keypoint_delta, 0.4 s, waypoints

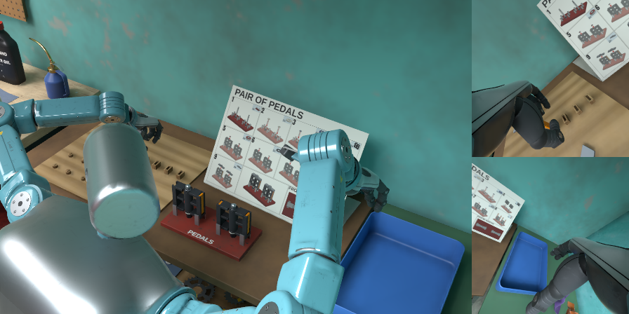R 220 706 756, 0 100 0, 83 0 56, 96, tips 15 -12 123, 21 106 124, 4 106 125. L -239 961 1309, 2 100 3, -52 4 -86, 16, tips 17 -25 107, 17 -69 108, 6 -43 74. Base. Camera 1067, 1 60 80, 100 -1 0

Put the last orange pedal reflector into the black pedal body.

R500500500500500500500500500t500500500 L460510553501500501501500501t500501500i500500500m500500500
